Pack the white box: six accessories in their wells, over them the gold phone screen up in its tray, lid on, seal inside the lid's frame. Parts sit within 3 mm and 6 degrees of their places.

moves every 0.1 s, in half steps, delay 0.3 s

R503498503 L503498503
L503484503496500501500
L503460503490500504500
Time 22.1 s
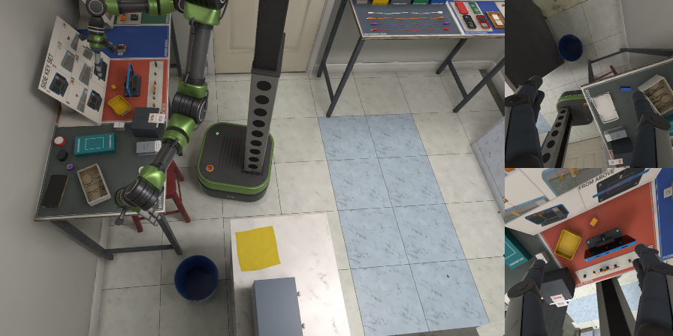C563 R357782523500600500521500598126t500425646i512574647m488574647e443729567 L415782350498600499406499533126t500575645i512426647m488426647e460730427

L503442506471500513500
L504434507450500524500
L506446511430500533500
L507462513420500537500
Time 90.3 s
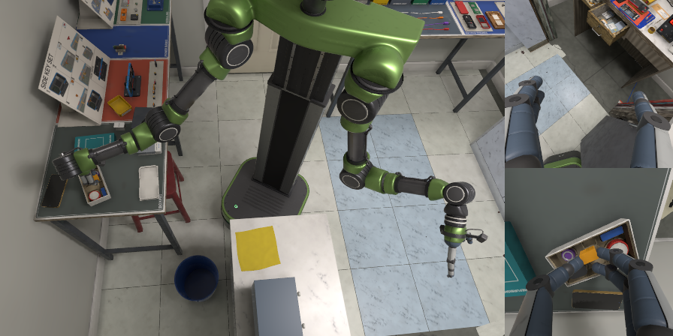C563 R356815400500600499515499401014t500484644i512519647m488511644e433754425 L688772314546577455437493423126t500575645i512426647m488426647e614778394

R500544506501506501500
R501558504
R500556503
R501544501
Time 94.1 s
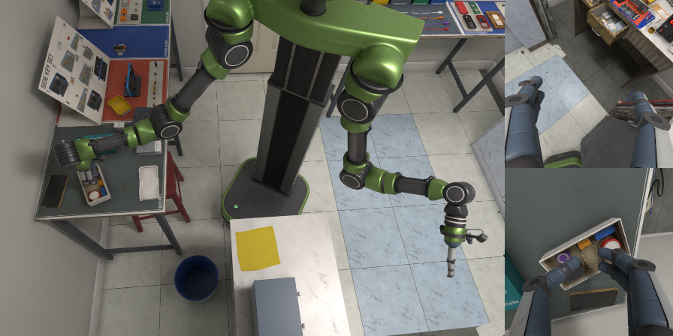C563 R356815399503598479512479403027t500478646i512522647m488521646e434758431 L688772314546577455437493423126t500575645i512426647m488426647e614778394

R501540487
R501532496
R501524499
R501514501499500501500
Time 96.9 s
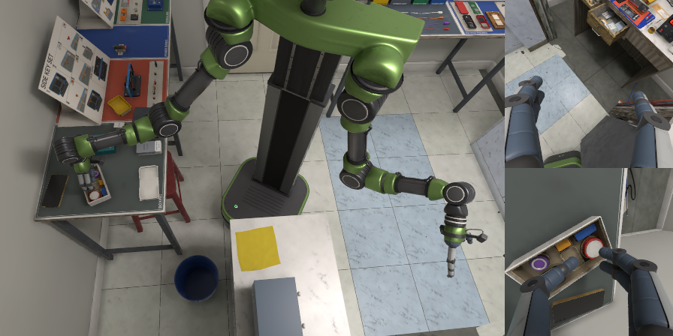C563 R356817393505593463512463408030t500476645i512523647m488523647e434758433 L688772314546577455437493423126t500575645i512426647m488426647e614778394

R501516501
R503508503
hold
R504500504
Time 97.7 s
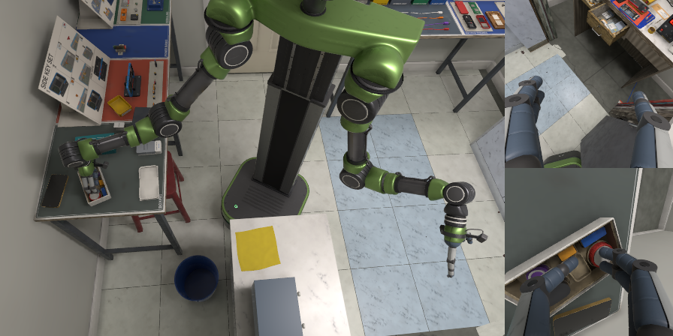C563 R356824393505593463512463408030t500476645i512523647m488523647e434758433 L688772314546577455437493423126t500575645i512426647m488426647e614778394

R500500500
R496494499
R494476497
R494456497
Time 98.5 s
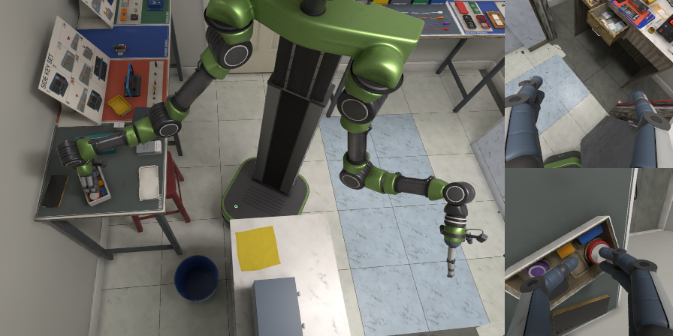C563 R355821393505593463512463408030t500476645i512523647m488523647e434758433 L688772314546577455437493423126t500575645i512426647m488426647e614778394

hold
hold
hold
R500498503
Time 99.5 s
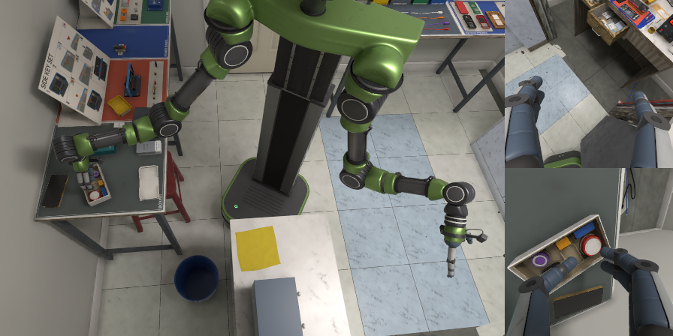C563 R355813394501593464512464408043t500469646i512529647m488529647e437761434 L688772314546577455437493423126t500575645i512426647m488426647e614778394

R534478649522520587500
R534482658521518573500
R532486661521516553500
R526490661520512525500
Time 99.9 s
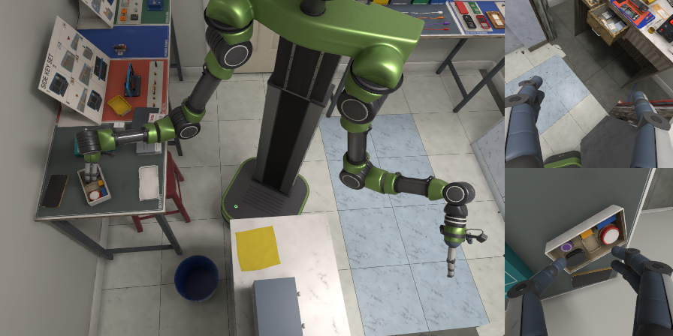C563 R358810409465590474515478404066t500458645i512541647m488541647e460776444 L688772314546577455437493423126t500575645i512426647m488426647e614778394

R522494662521510498500
R519496662519508466500
R516498662519506440500
R516500657517504419500
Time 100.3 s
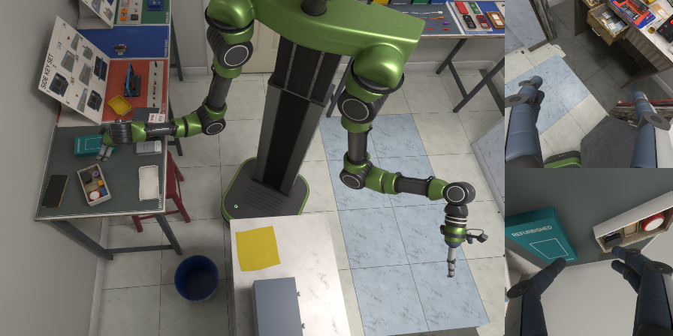C563 R362807433441579486512492401066t500458646i512541647m488541647e476781453 L688772314546577455437493423126t500575645i512426647m488426647e614778394

R513504645514504408500
R509512617510502418500
R507520585506502436500
R505522552502502460500
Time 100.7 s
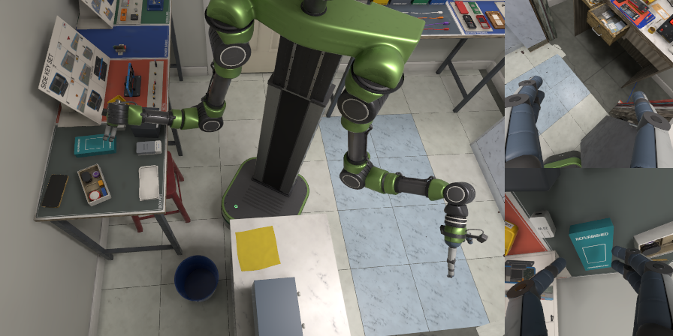C563 R365808454460592495508498400066t500458646i512541647m488541647e470780455 L688772314546577455437493423126t500575645i512426647m488426647e614778394

R505520527
R503512511
R503508503
hold
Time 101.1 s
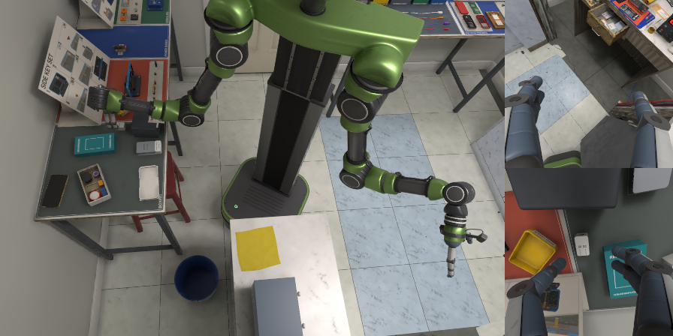C563 R367811470496600499506499400066t500458646i512541647m488541647e454774457 L688772314546576455437493423126t500575645i512426647m488426647e614778394

hold
hold
hold
R500526506503498500500t500504500i500496500m500496500
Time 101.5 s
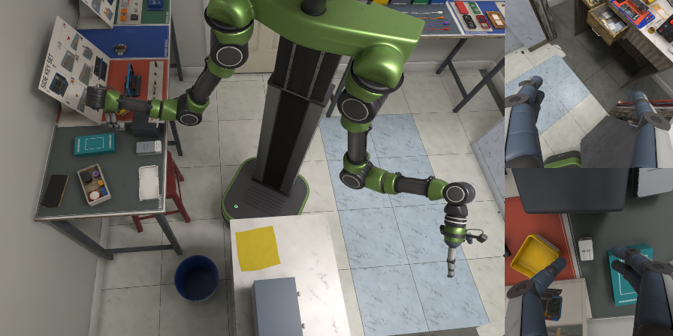C563 R367812471500600499506499400066t500458646i512541647m488541647e453774457 L688772314546577455437493423126t500575645i512426647m488426647e614778394

R499552510t500505500i500495500m500495500
R499572510t500505500
R499576510t500505500i500495500m500495500
R499562507t500505500i500495500m500495500
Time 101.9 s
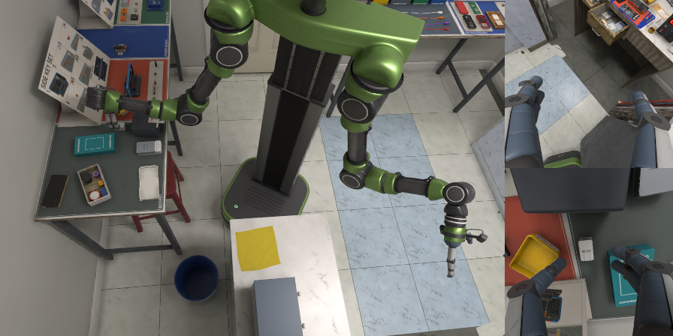C563 R367815471500600500506500400062t500460646i512539647m488539647e453774457 L688772314546577455437493423126t500575645i512426647m488426647e614778394

R500544506t500505500i500495500m500495500
R500524503t500505500i500495500m500495500
Rt500505500i500495500m500495500
R501504501t500505500i500495500m500495500
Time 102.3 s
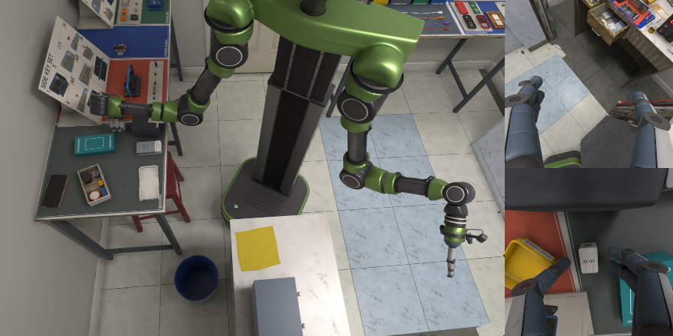C563 R367825472500600500507500400051t500466646i512533647m488533647e454774457 L688772314546577455437493423126t500575645i512426647m488426647e614778394

Rt500505500i500495500m500495500
Rt500505500i500495500m500494500
Rt500505500i500495500m500494500
Rt500505500i500495500m500494500
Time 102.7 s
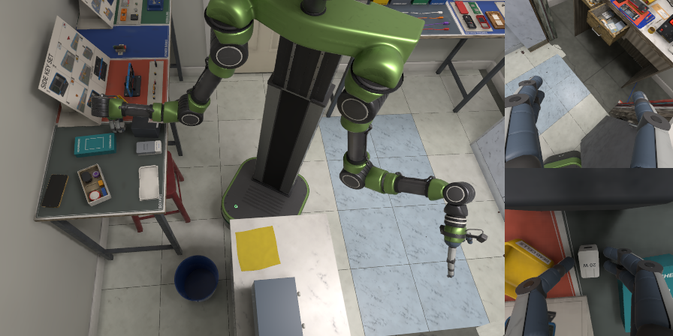C563 R367827472500600500506500400040t500471646i512528647m488528647e454774457 L688772314546577455437493423126t500575645i512426647m488426647e614778394

Rt500505500i500495500m500494500
Rt500505500i500495500m500494500
Rt500505500i500495500m500494500
Rt500501500i500499500m500498500
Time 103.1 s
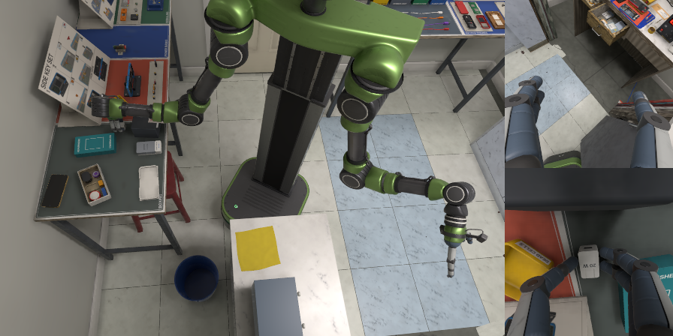C563 R367827472500600500506500400028t500477646i512522647m488521647e454774457 L688772314546577455437493423126t500575645i512426647m488426647e614778394

Rt500504498i500497499m500496498
Rt500508497i500495498m500494497
Rt500510496i500493497m500492497
Ri500494498
Rt500509497i500494498
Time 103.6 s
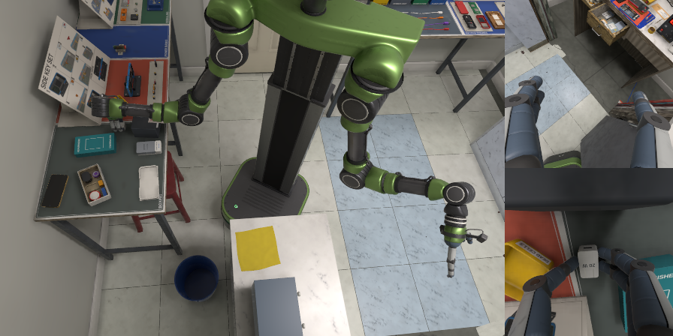C563 R367827472500600500507500400025t500478646i512521647m488520647e454774457 L688772314546577455437493423126t500575645i512426647m488426647e614778394

R501494501
R501468499
R500438492
R494408461500494500500
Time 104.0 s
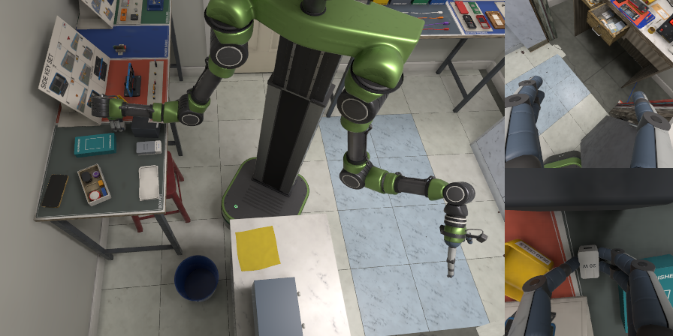C563 R367827472500600500506500400023t500479645i512520646m488520647e454774457 L688772314546577455437493423126t500575645i512426647m488426647e614778394

R487396427500488500500
R481404387500482500500
R476420360500478500500
R473440344500476500500
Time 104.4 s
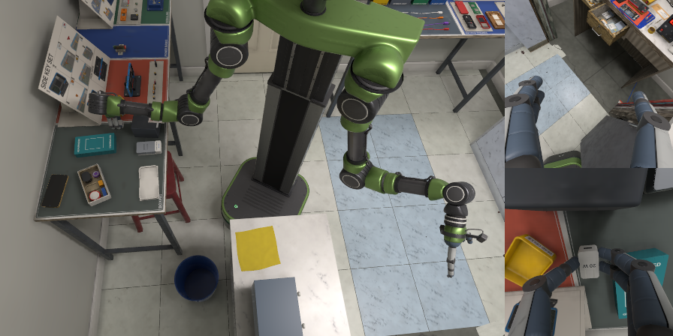C563 R366816468500600500509500400023t500479645i512520646m488520647e452774456 L688772314546576455437493423126t500575645i512426647m488426647e614778394

R473456335500474500500
R473470332499472499500
R471480331499472499500
R470488329499472499500
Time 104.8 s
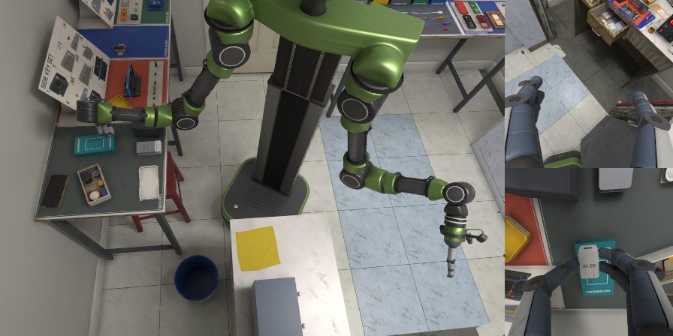C563 R362806449500600501519501402023t500479645i512520646m488520647e448771450 L688772314546577455437493423126t500575645i512426647m488426647e614778394

R471498328499472501500
R473510329499472501500
R474522336499474501500
R479536369497478500500
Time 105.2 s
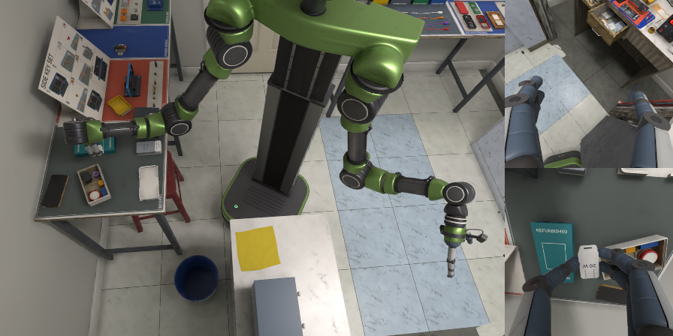C563 R357804423500600501533501406023t500479645i512520646m488520647e442766440 L688772314546577455437493423126t500575645i512426647m488426647e614778394

R485548408497484500500
R493546449
R497534477
R498518493
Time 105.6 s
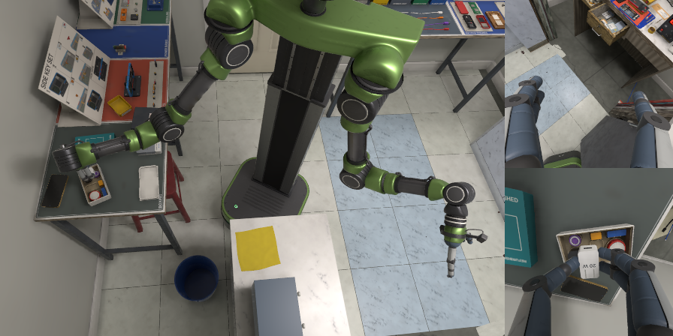C563 R353808398500600501546501411023t500479645i512520646m488520647e435756426 L688772314546577455437493423126t500575645i512426647m488426647e614778394

R500510500
hold
hold
hold
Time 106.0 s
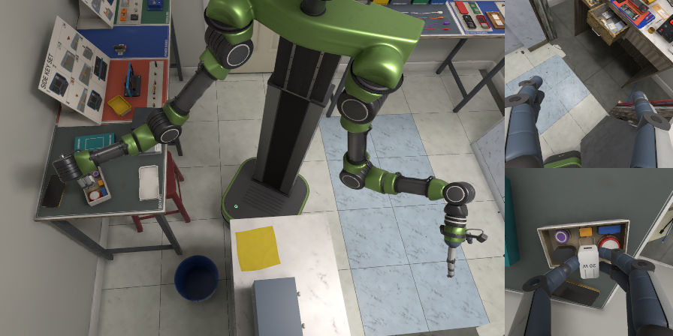C563 R352813395500600500547500412023t500479645i512520646m488520647e435755424 L688772314546577455437493423126t500575645i512426647m488426647e614778394

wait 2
R500520503500498500500
R499540501500496500500
R499554501
R499552501
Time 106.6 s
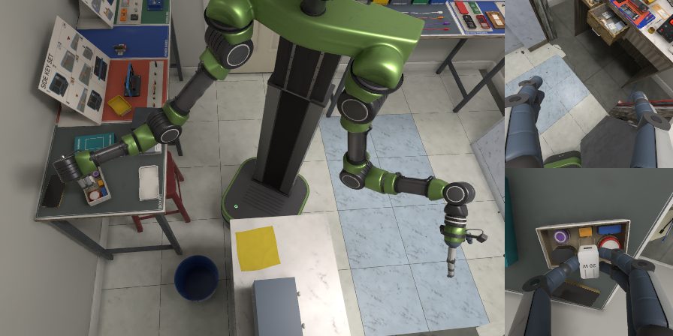C563 R352813395500600500547500412023t500479645i512520646m488520647e435755424 L688772314546577455437493423126t500575645i512426647m488426647e614778394

R500542503
R500528503
R501516501
R501506501
